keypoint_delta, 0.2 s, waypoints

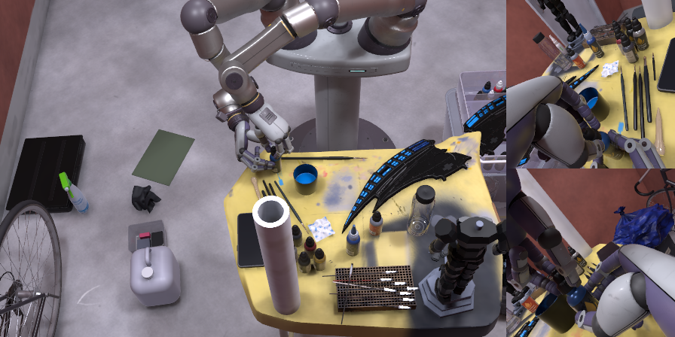R -99 1374 966, 84 25 -48, -48 -5 -88, 23, tips 17 31 136, 24 71 139, 6 70 138, -11 28 71. L -93 1325 959, 0 100 0, -80 0 60, 15, tips 17 -35 136, 24 -65 138, 5 -68 137, -11 -28 70. Camera 1423, -9 82 56, 99 11 0

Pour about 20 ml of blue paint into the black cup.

R501498501491503487504503511t504538485i498477491m500480490r500499500 L500502501511500491488500509t500485495i500504498m500509496r500500501
